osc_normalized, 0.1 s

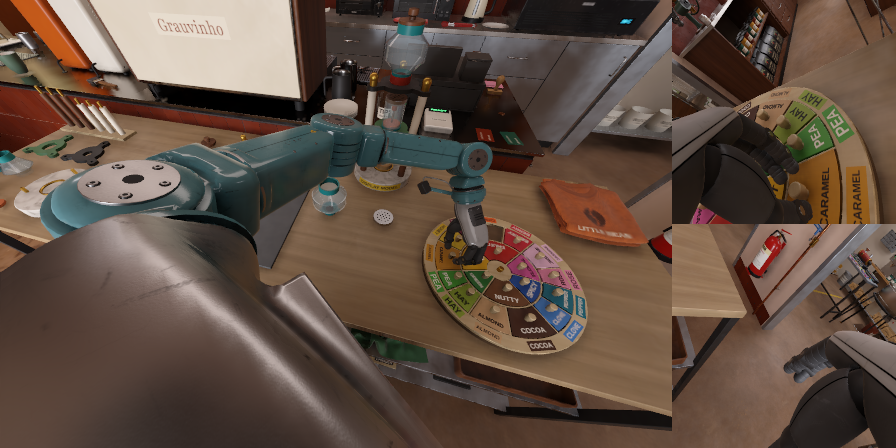R 328 -460 202, 0 0 -100, 94 -34 0, 96, tips 15 -12 123, 21 106 124, 4 106 125. L 520 105 48, 0 0 -100, 32 95 0, 26, tips 15 -27 124, 23 -67 125, 7 -68 125. Base. Head 52 52. Camera 112 59 524, 39 49 -78, 78 -62 0

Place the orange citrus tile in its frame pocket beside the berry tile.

[0.000, 0.000, 0.000, 0.000, 0.000, 0.000, -1.00, 0.000, 0.000, 0.000, 0.000, 0.000, 0.000, 0.000, 0.000, 0.000, -0.014, 0.031, 0.103, 0.000, 0.000, 0.039, 0.45, 0.000, 0.000, 0.000, 0.000, 0.000, 0.000, 0.000, 0.000, 0.000, 0.000, 0.000, 0.000, 0.000, 0.000]
